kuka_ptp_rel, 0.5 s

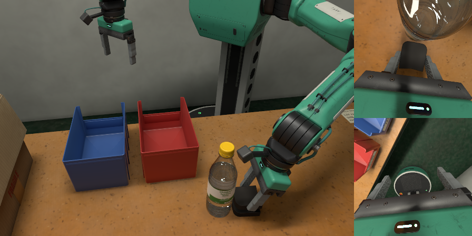R joints 97 30 -85 92 -84 98 -118, 616 -116 218, 0 0 -100, 0 -100 0, 110. L joints 88 50 -101 63 107 -65 -41, 744 436 48, 19 -24 -95, -76 -65 1, 56. Torso joints 532. Camera 1179 539 607, -63 -47 -61, -59 81 -1

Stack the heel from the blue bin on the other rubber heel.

R: PTP_REL {A1 -0.02, A2 -0.04, A3 -0.02, A4 -0.10, A5 -0.01, A6 0.00, A7 -0.06}
L: PTP_REL {A1 -1.19, A2 -0.55, A3 0.24, A4 -0.79, A5 -0.08, A6 0.80, A7 -0.40}
L: GRIP(33.3)
